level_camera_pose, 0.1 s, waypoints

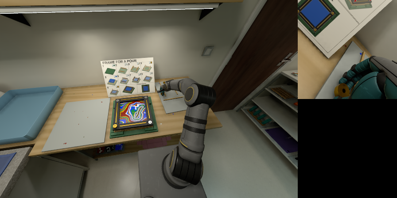R 118 631 621, 0 100 0, -15 0 99, 21, tips 13 21 104, 20 54 106, 5 55 105. Base. Head -9 49. Camera 653, 0 75 66, 100 0 0
R529658405500600500485500599021t500500500i500500500m500500500 B500500500 E500500

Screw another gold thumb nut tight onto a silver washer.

R529658405500600500485500599005t500502500i500496499m500495500 E500499
